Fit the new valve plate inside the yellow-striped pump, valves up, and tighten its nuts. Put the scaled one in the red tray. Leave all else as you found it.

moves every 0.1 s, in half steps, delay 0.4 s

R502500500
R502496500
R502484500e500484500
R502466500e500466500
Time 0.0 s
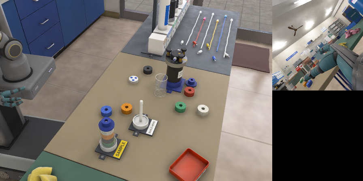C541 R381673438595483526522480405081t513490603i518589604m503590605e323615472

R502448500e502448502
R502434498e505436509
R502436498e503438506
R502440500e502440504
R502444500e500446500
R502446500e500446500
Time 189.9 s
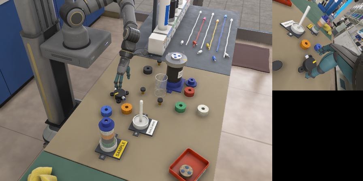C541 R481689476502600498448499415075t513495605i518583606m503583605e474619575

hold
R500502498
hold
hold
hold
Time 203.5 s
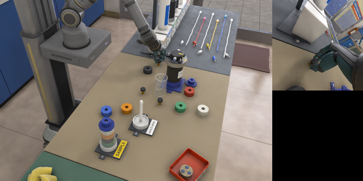C541 R530700540500600500575500566019t513518605i518550606m503551606e466593542

R498466500t500511497m501495498
R500464500
R500466500
R500476498
R500484498
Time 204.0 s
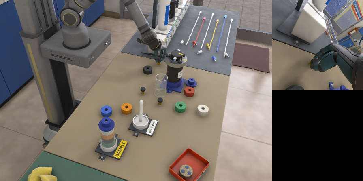C541 R530697540500600500575500566017t513521605i517551605m503550606e465593543

hold
hold
hold
R501486490499500492500
R502470482500498482500
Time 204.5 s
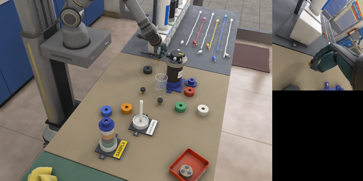C541 R530692540500600500575500566017t513521605i517551605m503550606e462589543

R508446469499498474500e467474490
R511424457497496470500e459470491
R516406445493496469500
R519396440493496471500
R521390436494496481500
R523388434495496491500
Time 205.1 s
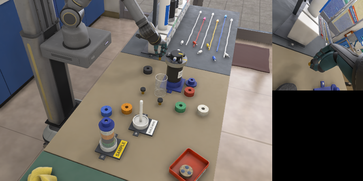C541 R530688538508600500575495566017t513521605i517551605m503550606e460587542

R526390428
R529396423496498502500
R536414407497498510500
R544434398500496518500t500512497i500493497
R547460386503496527500t500514497i500492497
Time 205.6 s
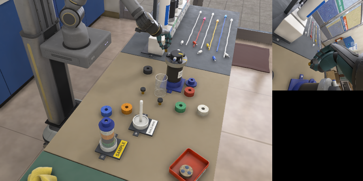C541 R535666526525597496571485569017t513521605i517551605m503550606e451581541

R547480384505496529500t501515496i500491497m500494498
R539496400505498527500
R533506419508498523500
R522516446506498517500
R511524469
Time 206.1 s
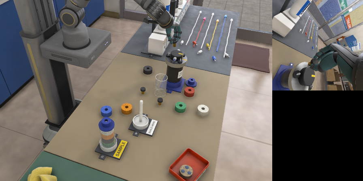C541 R542649506517599496570491571017t513521605i518550605m503550606e458588534

R505524489t501513497i499493498
R502516498t501511498i499494498m501495498
R502510500
hold
hold
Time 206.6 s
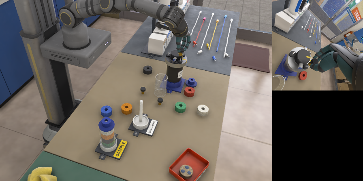C541 R548651490500600500570500572017t513521604i518550605m503550606e470612517

hold
hold
hold
hold
hold
R498498500
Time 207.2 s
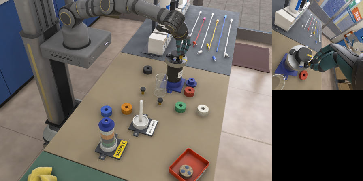C541 R548654490500600500570500572017t513521605i518550605m503550606e470613517

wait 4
R500500500
R500504500
R500506500
R498508498
R498508498
hold
R500504500
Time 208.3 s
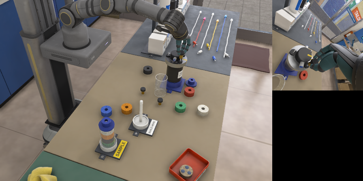C541 R548654490500600500570500572017t513521605i518550605m503550606e470612517

hold
R500500500
hold
hold
R500502500
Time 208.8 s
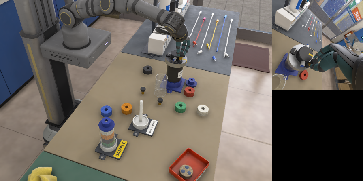C541 R548655490500600500570500572017t513521605i518550605m503550606e470612517

R500506500
R500510500
R498512500
R498508498500504500500
R496502498500510500500
R498500496500524502500
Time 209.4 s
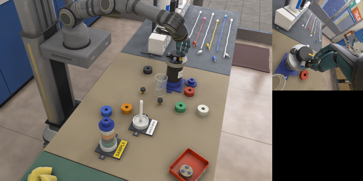C541 R548656490500600500570500572017t513521605i518550605m503550606e470612517

R498500496500540502500t502513497i499493498
R500500496500570500500t502514496i499492497m500494498e483424566
R498500498500598500500t502515496i499491497
R498500498500620500500
R496502498500628500500t501512497i499492497
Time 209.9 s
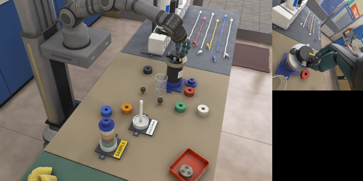C541 R548657490500600500575500566017t513521605i518551605m503551606e470609519

R496502496500630502500t501511497i499493498e486466607
R494504495500630502500t501512497i499491497
R494504495500632502500t501512496i500489496m501492497
R496502498498632500500t501513497e545570622
R496500498498632500500t500512497
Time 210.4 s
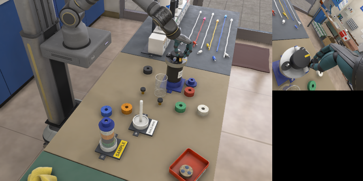C541 R548657490500600501600500497017t513522605i518551606m503551606e465594536

R496498500496630502500
R496500500498630502500
R496500502498628502500
R496500502498616502500
R496498502498596502500
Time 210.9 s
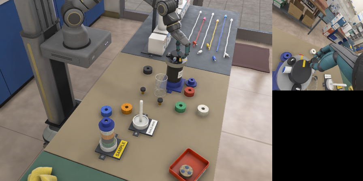C541 R548657489501600502556501417017t515522604i519552606m504551606e471600558

R496496502500562502500
hold
hold
hold
hold
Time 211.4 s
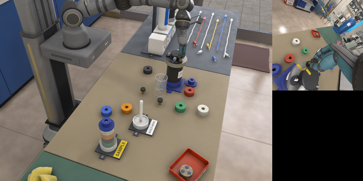C541 R548657489500600500477500403017t514522605i519552606m504551606e481620552

R498498504500498500500t499510498i499492498m500494498
R497502506500496500500t500503499i499497499m500498499
R497502506500494500500t500499500i500501500m500501500
R498502504500488500500t500498500m500501500
R500502504502470500500t499498500i500501500m500502500
R500502502502446500500t499497500i500501500m500502500e486476575
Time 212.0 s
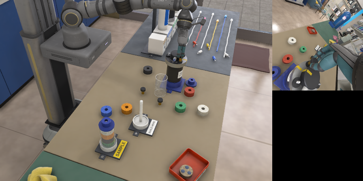C541 R548657489500600500469500405017t514522605i519552606m504551606e482622545

R500500502502416500500t499494500i500506499m500507499
R500500500500392498500i499507499m500511498
R498500500500378498500t499498500i499507499m500510498
R494502499498374500500i499503500m500504499
R494504499498374500500t499501500i499500500m500499500e443392453
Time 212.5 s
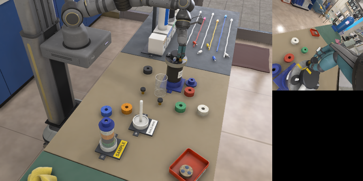C541 R548657490500600500483500401022t515520605i519556606m503554607e481620553

R496504500498372500500
R498500498500372500500
R500494498500372498500
R500492498500372498500e486492388
R502492498500370496500e506524394
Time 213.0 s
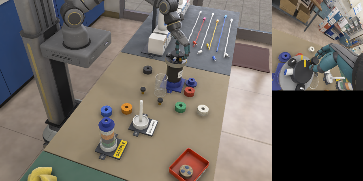C541 R547658490499600501562501421034t513516605i518563605m503563605e471601560

R500496498500370496500e523552398
R500500496502372498500
R498500496502386498500
R496502496502406500500
R494502497502440500500
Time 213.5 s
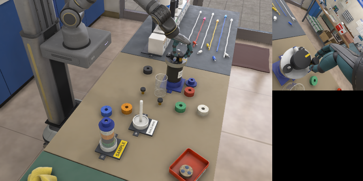C541 R547658490499600500600501501033t513517605i518562605m503562605e465593537

hold
hold
hold
hold
Rt500503500i500497500m500498500
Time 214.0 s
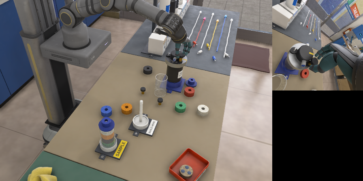C541 R548657490501600499571500570033t513517605i518562605m503562605e470611518

Rt500505500i500495500m500495500
R500500500500502500500t500505500i500495500
Rt500505500i500495500m500495500
R500500500500504500500t500505500i500495500m500495500
R498500498500506500500i500495500m500495500
R500500498500514500500t500499500i500499500m500495500
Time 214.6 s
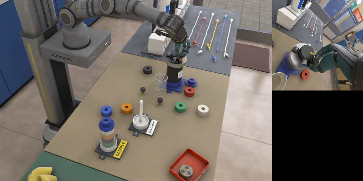C541 R547658490500600500568500573029t513519605i518560605m503560605e471613517

R500500500500528502500t500503499i500498499m500499500
R500500500500562502500t500509497i500494498m500498499
R498500500500598500500t501515496i500491497m500497498e472402587
R498498500500624500500t501512497i500493498
R498498500500634500500t501512497i499493498
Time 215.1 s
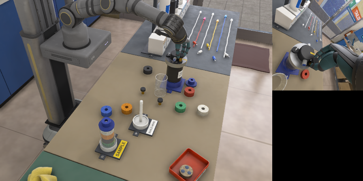C541 R548658490500600500571500571020t513522605i518555606m503554606e470611518

R498500498500636500500t502513496i499492498m500496498
R496502498498636500500t502515496i499491497m501495498e503490619
R498502498498636500500i499490497
R498500498498636502500t502513496i499489497m501494498
R500498498498636500500
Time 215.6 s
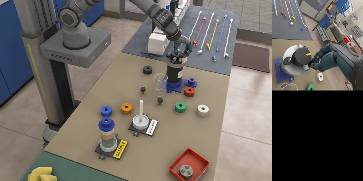C541 R548658490499600501599501512018t512524604i518554605m503554605e465594534

R500498500496638502500
R500498500496638502500
R500498500496634502500
R498498500498618500500
R498500500498596500500
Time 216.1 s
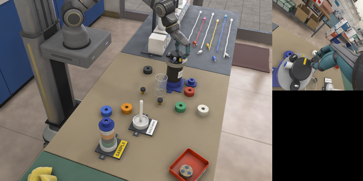C541 R548658490500600502565502424017t515525604i518555606m504555605e470600558

R496500500498562500500
hold
hold
R498498502502502500500t499514496
hold
